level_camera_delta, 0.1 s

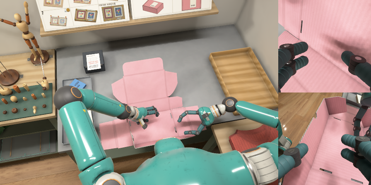R 222 1051 450, -85 45 -26, -42 -30 86, 47, tips 0 -33 146, 12 32 147, -12 32 147. L 67 1109 525, 57 78 26, -71 63 -33, 47, tips 0 33 145, 12 -31 147, -12 -31 147. Base. Camera 1944, 0 85 52, 100 -1 0

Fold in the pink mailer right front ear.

R531515486479514500501t500500500i500500500m500500500 L500501500500500500501t500500501i500499500m500500500
